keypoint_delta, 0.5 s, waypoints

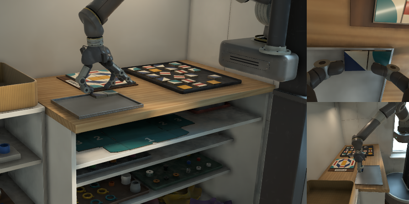R -185 469 1612, 8 100 5, 79 -9 60, 48, tips 0 -37 158, 30 124 158, 0 35 160, -30 125 157. Base. Camera 498, 1 30 95, 100 -4 0

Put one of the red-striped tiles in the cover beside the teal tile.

R620460618490498509498504479t500500500i500500500m500500500r500500501
